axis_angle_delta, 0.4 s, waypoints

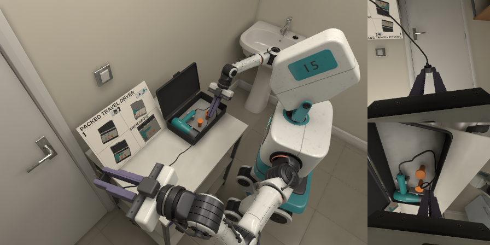R 440 -111 105, 11 52 -85, -98 21 0, 3. L 487 597 582, 97 2 -25, -3 100 -1, 23. Base. Camera 220 748 1106, 26 -57 -78, -90 -43 2

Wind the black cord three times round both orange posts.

right position: 1.7 7.7 -0.3; rotation: -0.69 0.12 -0.71 5.8; gripper: 0.0
left position: 6.1 5.9 -0.8; rotation: 0.01 -0.06 1.00 5.7; gripper: 0.0
base: 0.0 0.0 0.0
